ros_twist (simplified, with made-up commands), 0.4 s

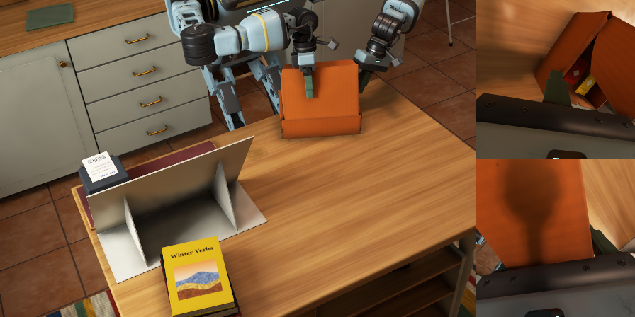R 490 -40 144, 23 -4 -97, 84 -49 22, 89. L 506 130 88, 2 -43 -90, 0 -90 43, 0. Base. Camera 1814 -822 1163, -71 28 -64, 43 90 -9

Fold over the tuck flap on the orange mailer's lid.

right_twist: {linear: {x: 0.009, y: 0.007, z: 0.080}, angular: {x: -0.09, y: -0.25, z: -0.01}}
right_gripper: {position: 0.092}
left_twist: {linear: {x: 0.010, y: 0.000, z: 0.014}, angular: {x: -0.03, y: -0.04, z: 0.02}}
left_gripper: {position: 0.000}
cmd_vel: {linear: {x: 0.000, y: 0.000}, angular: {z: 0.000}}
